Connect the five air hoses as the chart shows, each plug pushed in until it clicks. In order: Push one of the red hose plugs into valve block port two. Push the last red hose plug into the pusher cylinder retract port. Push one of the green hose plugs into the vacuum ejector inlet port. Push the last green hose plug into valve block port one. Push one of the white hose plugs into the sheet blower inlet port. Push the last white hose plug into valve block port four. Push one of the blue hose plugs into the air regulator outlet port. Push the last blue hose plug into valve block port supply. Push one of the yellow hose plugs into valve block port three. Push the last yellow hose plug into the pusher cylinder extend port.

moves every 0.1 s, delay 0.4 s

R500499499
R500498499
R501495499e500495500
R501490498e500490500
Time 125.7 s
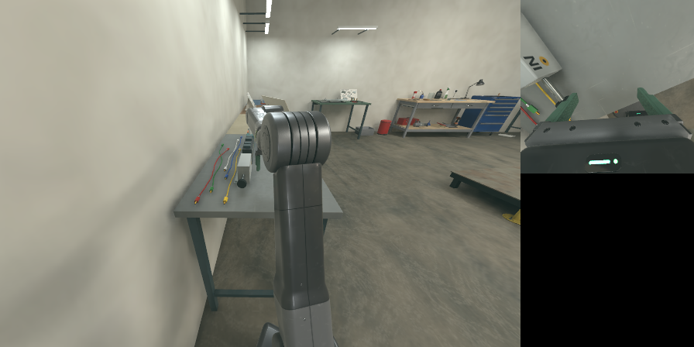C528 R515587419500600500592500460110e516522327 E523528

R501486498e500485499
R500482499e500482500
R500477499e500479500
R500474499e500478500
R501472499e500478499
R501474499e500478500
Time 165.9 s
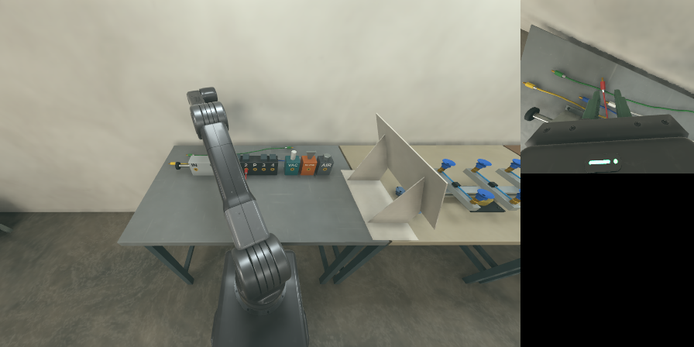C544 R435641480488597522588500548022e463566378 E500545

R499511498
R501503499500501501500
hold
hold
R501499499
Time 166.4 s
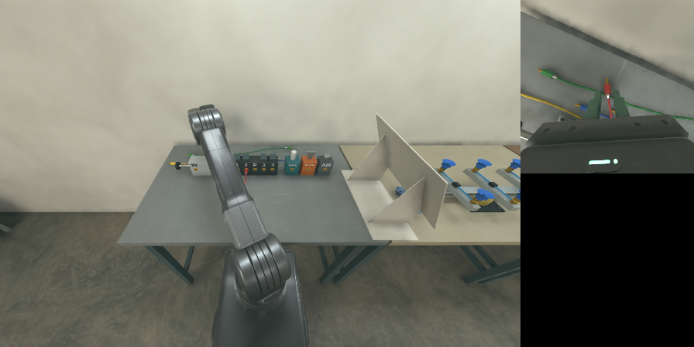C545 R431659478489597522588500547022e460572380 E500545

hold
R501509498496500503504
R501526498488500508500
R502535499486499509500
R501532499491499506500
R500520497496500503475
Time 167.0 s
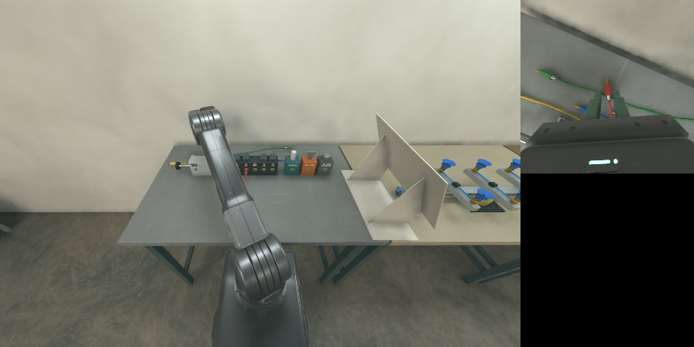C544 R431660478488597522588501547022e460572380 E500545

R500508497
hold
hold
hold
hold
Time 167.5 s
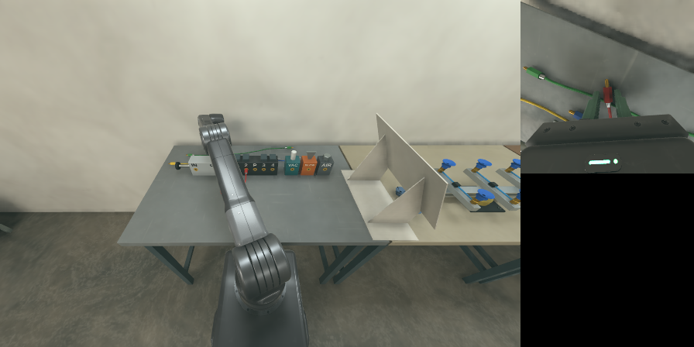C545 R431675477478597506587517545016e463588387 E500545

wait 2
R503481495500501499500
R505462488501502499500
R508448478502504499500
R511447469501505499500
R513448465501506498500
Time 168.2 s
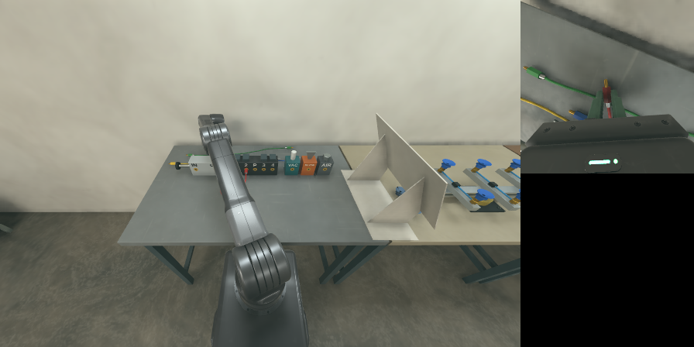C544 R431675478477597506587518545014e463588387 E500545

R514451462501506498500
R513455458501506498500
R511460453501506498500
R507470447501506498500
R503480442501506498500
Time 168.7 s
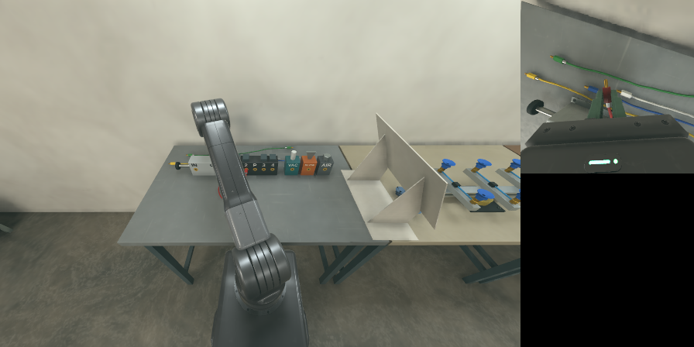C544 R436649464481597511591514538014e467553371 E500545

R500493440501506498500
R496503439501506498500
R493510439501506498500
R492513440501506498500
R492515440501506498500
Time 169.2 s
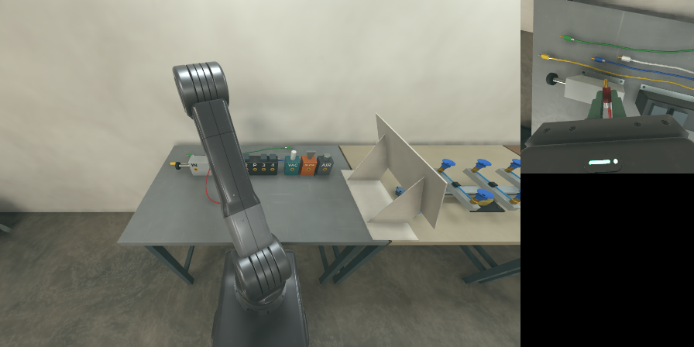C544 R439633440484598515595511529014e471533352 E500545

R490517443501506498500
R483524452501506498500
R474531467501506498500
R468536495501506498500
R467535522501506499500
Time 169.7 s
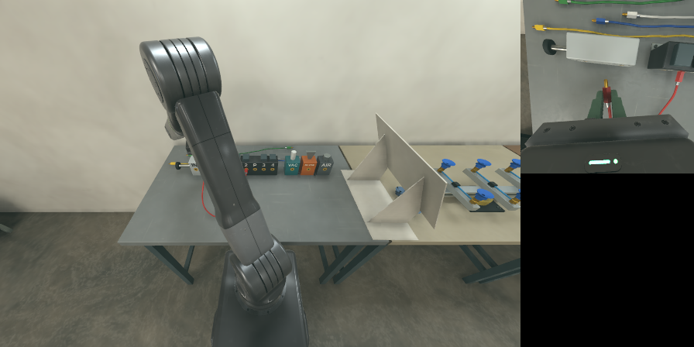C544 R435639406491598520598506517014e469520330 E500545

R471532538501506499500
R478527542501506499500
R487519539501505499500
R495512531
R500505518501501500500
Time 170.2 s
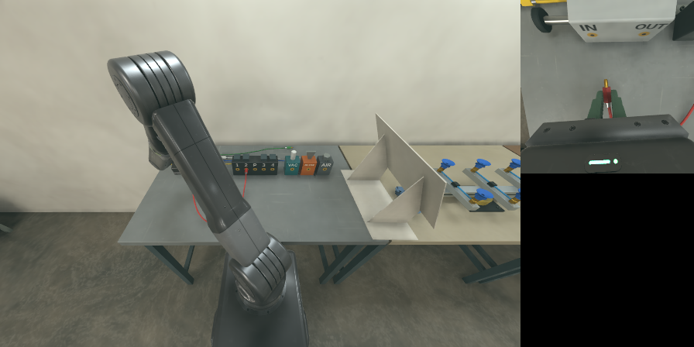C544 R421655399497597522600502507014e456528335 E500545

hold
hold
hold
R501498504
R501498508
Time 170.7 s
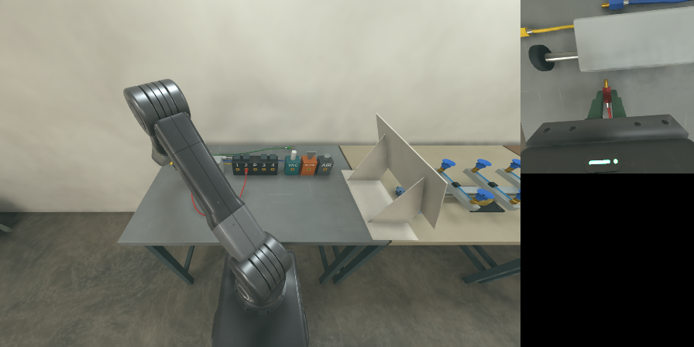C544 R415665417500597523600500500014e448542347 E500545

R501499510
R501499510
R501499510
R500499511
R500499512
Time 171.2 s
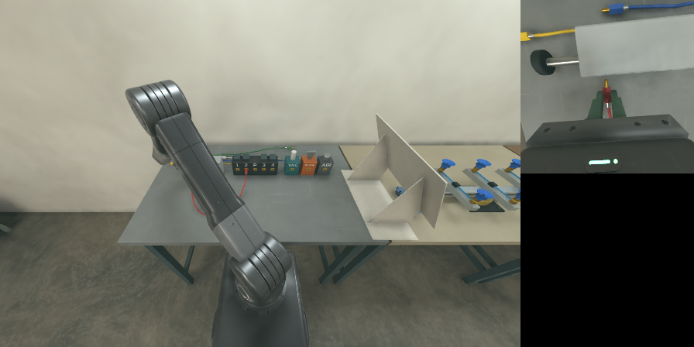C544 R415664419500597523600500500014e448542348 E500545

R500499512
hold
hold
R500499502
R500499497
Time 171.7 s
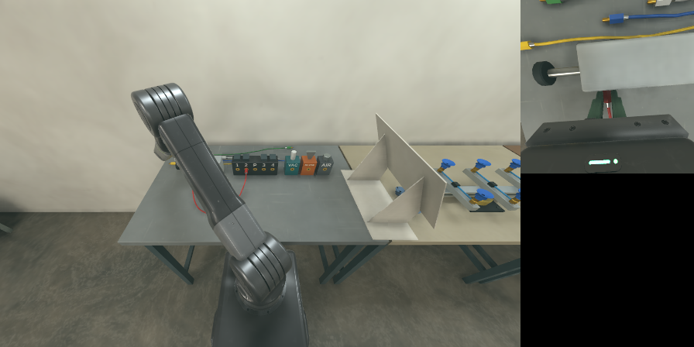C544 R415664424500597522600500500014e448545352 E500545

R500499496
hold
hold
R501498497500500500515
R501498497500500500512
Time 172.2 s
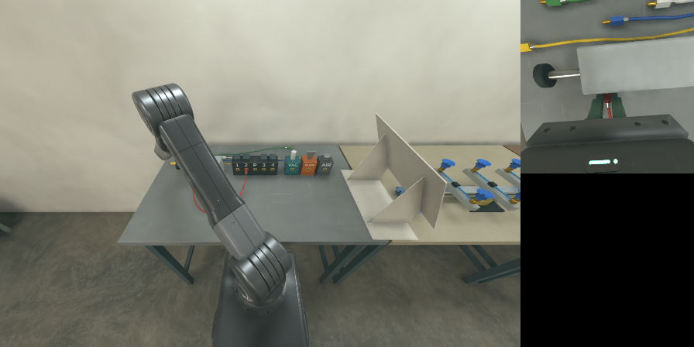C544 R415664424500597523600500500014e448545351 E500545

hold
hold
hold
hold
hold
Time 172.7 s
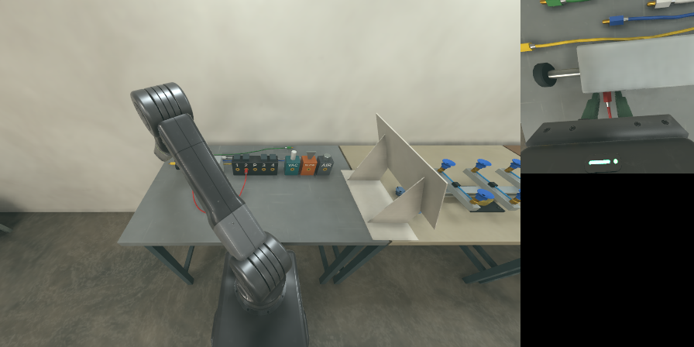C544 R415664423500597524600500500029e448544350 E500545

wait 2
R505481496500501500500
R511462494500503500500
R525453500500508500500
R538456509500514500500
R546461517500517500500
R549466520500517500540
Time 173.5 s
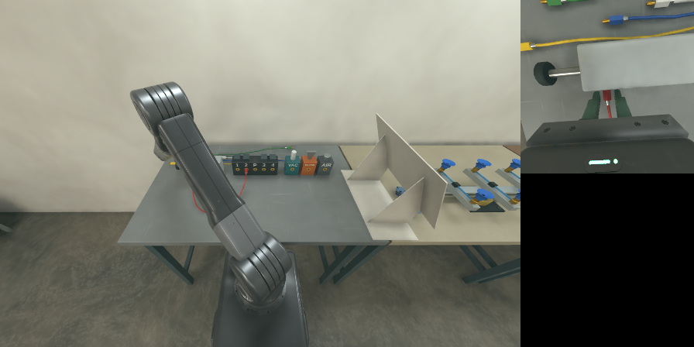C544 R416662422500597523600500499026e449542349 E500545

R551471522500517500540
R553475523500517499540
R555479525501517499540
R556484525501517499540
R557490525500517500533
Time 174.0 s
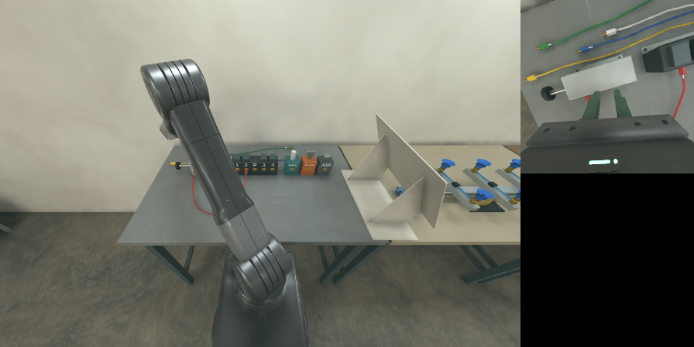C544 R434640428505597523597501476026e463531345 E500545

R557494525500517500500
R558497526501517499500
R557498526501517499500
R557499525501517499500
R557500525500517500500
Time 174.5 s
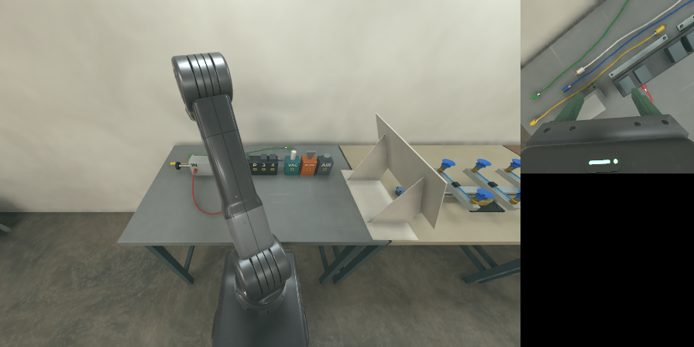C544 R466630443513597520583500444095e477531352 E500545

R557501525500516500500
R557504525501516499500
R556508525501517499500
R555513524500517499500
R553520523500517499500
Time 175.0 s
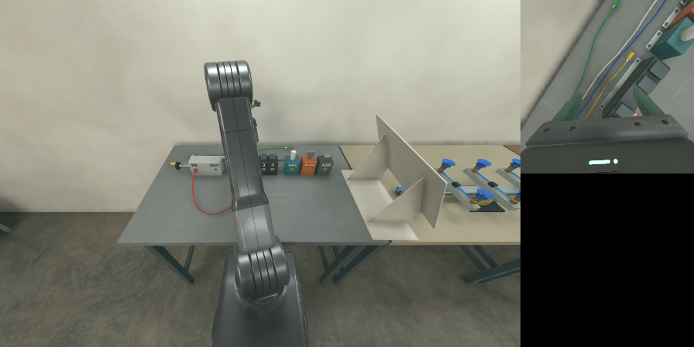C544 R493630455519597516564500423095e486536362 E500545

R550526522501517499500
R548531522501517500500
R546533520501516500500
R543534519501516499500
R539533517501515499500
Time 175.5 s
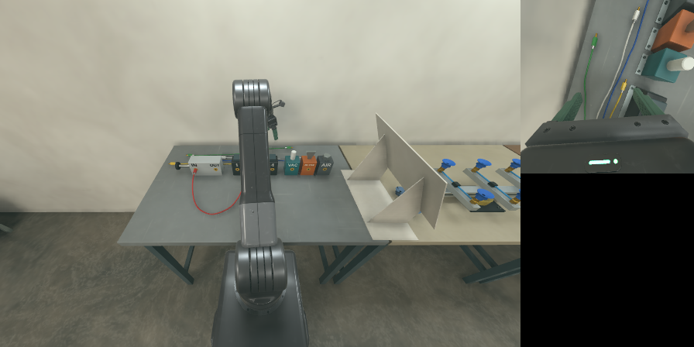C544 R522636469523597509538499407095e498550376 E500545

R530529512500512499500
R520523507500508500500
R509512503501504500500
hold
hold
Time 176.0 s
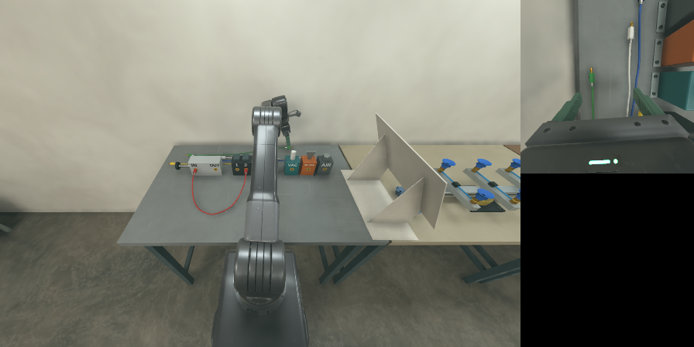C545 R546654479525597502508500400095e509576391 E500545

hold
hold
hold
R499499500
R498499500
